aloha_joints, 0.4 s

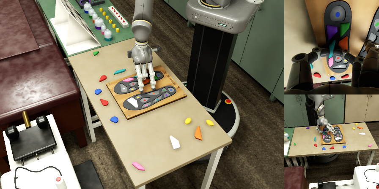R joints 35 42 4 131 31 4 -116, 410 -193 26, 11 2 -99, 63 77 8, 8, tips 0 -17 158, 30 106 170, 0 14 161, -30 106 171. Torso joints 819. Base. Camera 1303 375 986, -59 -37 -72, -52 85 -1
[0.615, 0.734, 0.064, 2.281, 0.540, 0.067, -2.018, 0.05, 0.000, -0.017, 0.158, 0.030, 0.106, 0.170, 0.000, 0.014, 0.161, -0.030, 0.106, 0.171, 0.819, 0.000, 0.000, 0.000]

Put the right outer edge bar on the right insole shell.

[0.553, 0.750, -0.010, 2.240, 0.575, 0.180, -2.094, 0.00, 0.000, -0.015, 0.157, 0.030, 0.106, 0.170, 0.000, 0.011, 0.159, -0.030, 0.107, 0.170, 0.819, 0.000, 0.000, 0.000]
